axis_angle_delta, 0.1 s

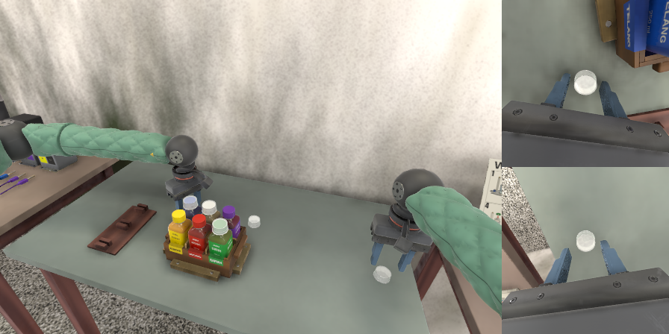R 635 -649 54, 0 0 -100, 0 100 0, 50. L 698 -86 21, 0 0 -100, -88 47 0, 50. Camera 135 -451 556, 83 24 -50, 29 -96 2

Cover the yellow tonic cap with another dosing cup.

right position: 0.0 0.0 0.0; rotation: -0.85 0.07 0.52 0.1
left position: 0.0 0.0 -0.2; rotation: 0.32 -0.95 0.01 0.5; gripper: 3.1
